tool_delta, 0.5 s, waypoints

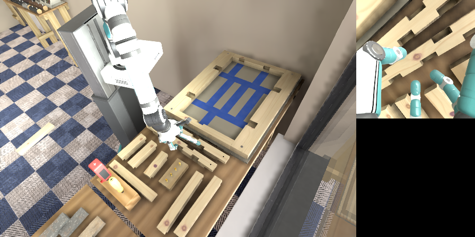R -102 810 545, 20 95 23, -62 30 -72, 53, tips 0 -36 146, 112 -36 130, 20 27 146, -20 27 146, -112 -36 130. Base. Camera 900, -9 77 63, 99 11 0

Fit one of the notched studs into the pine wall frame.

R500496507500500500503t500500501i501500499m501502501r499502501l499500499
